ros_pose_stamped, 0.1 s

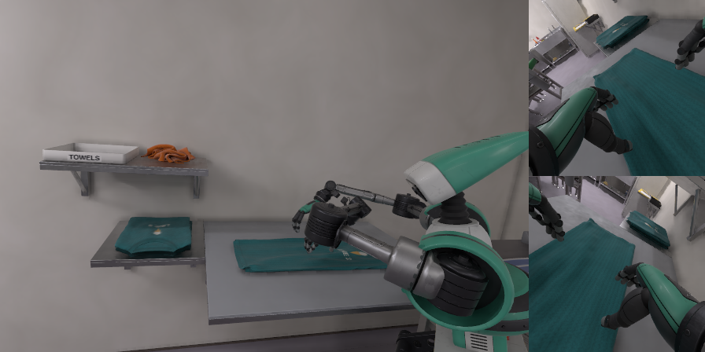R 600 -252 897, -12 15 -98, 70 72 2, 78, tips 15 0 125, 21 93 126, 4 93 126, -13 94 122, -28 95 107. L 482 -106 898, 14 -13 -98, -79 -61 -3, 78, tips 15 0 124, 21 -93 126, 4 -93 125, -12 -94 122, -27 -95 107. Base. Camera 130 894 1354, 52 -83 -19, -83 -54 9
right_pose: {position: {x: 0.6004, y: -0.2523, z: 0.8966}, orientation: {x: -0.374, y: -0.922, z: -0.047, w: 0.086}}
right_gripper: {position: 0.0775}
right_thumb: {thumb_x: 0.0149, thumb_y: 0.0002, thumb_z: 0.1248}
right_index: {index_x: 0.0212, index_y: 0.0926, index_z: 0.1258}
right_middle: {middle_x: 0.0037, middle_y: 0.0928, middle_z: 0.1256}
right_ring: {ring_x: -0.0128, ring_y: 0.0941, ring_z: 0.1218}
right_little: {little_x: -0.0279, little_y: 0.0950, little_z: 0.1070}
left_pose: {position: {x: 0.4817, y: -0.1064, z: 0.8980}, orientation: {x: 0.893, y: -0.440, z: 0.091, w: 0.027}}
left_gripper: {position: 0.0779}
left_thumb: {thumb_x: 0.0149, thumb_y: 0.0000, thumb_z: 0.1244}
left_index: {index_x: 0.0212, index_y: -0.0929, index_z: 0.1255}
left_middle: {middle_x: 0.0037, middle_y: -0.0929, middle_z: 0.1252}
left_ring: {ring_x: -0.0124, ring_y: -0.0937, ring_z: 0.1217}
left_little: {little_x: -0.0275, little_y: -0.0951, little_z: 0.1070}
base: {forward: 0.0000, left: 0.0000, turn_left: 0.000}

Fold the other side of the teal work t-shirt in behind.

right_pose: {position: {x: 0.5982, y: -0.2543, z: 0.8769}, orientation: {x: -0.369, y: -0.924, z: -0.046, w: 0.087}}
right_gripper: {position: 0.0771}
right_thumb: {thumb_x: 0.0150, thumb_y: 0.0011, thumb_z: 0.1248}
right_index: {index_x: 0.0211, index_y: 0.0928, index_z: 0.1258}
right_middle: {middle_x: 0.0037, middle_y: 0.0930, middle_z: 0.1256}
right_ring: {ring_x: -0.0128, ring_y: 0.0943, ring_z: 0.1217}
right_little: {little_x: -0.0279, little_y: 0.0952, little_z: 0.1074}
left_pose: {position: {x: 0.4782, y: -0.1260, z: 0.8784}, orientation: {x: 0.904, y: -0.417, z: 0.095, w: 0.027}}
left_gripper: {position: 0.0781}
left_index: {index_x: 0.0211, index_y: -0.0926, index_z: 0.1255}
left_middle: {middle_x: 0.0038, middle_y: -0.0931, middle_z: 0.1252}
left_ring: {ring_x: -0.0124, ring_y: -0.0939, ring_z: 0.1217}
left_little: {little_x: -0.0272, little_y: -0.0946, little_z: 0.1067}
